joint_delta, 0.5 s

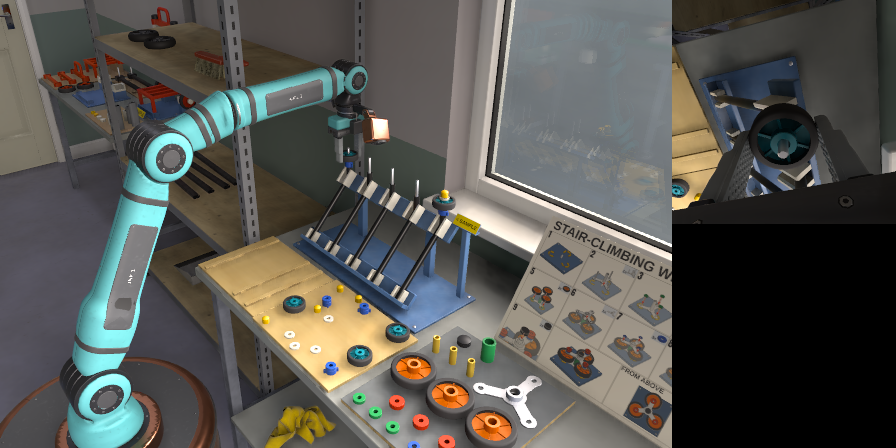R joints -81 21 67 0 92 92, 183 797 253, 0 0 -100, 18 98 0, 55. Base. Camera 1237 -387 924, -60 64 -49, 74 68 -2

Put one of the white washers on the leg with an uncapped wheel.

R500501492501508500514 B500500500
